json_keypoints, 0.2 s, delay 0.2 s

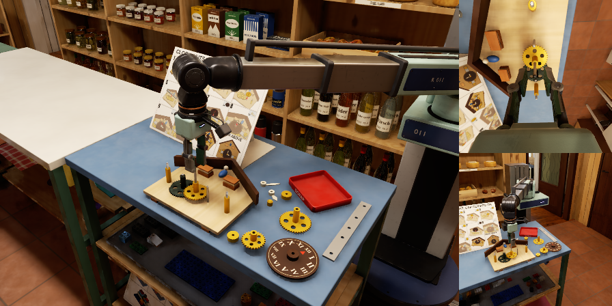R 759 -455 128, 0 0 -100, 100 0 0, 28. Base. Camera 1303 66 621, -67 -52 -53, -61 79 0
{"arm": {"points": [759.0, -455.8, 248.5, 735.2, -455.3, 128.4, 783.6, -455.4, 128.6]}, "base": [0.0, 0.0, 0.000]}

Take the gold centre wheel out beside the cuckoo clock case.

{"arm": {"points": [757.8, -460.5, 186.1, 734.0, -460.4, 66.0, 782.4, -460.5, 66.1]}, "base": [0.0, -0.1, 0.000]}
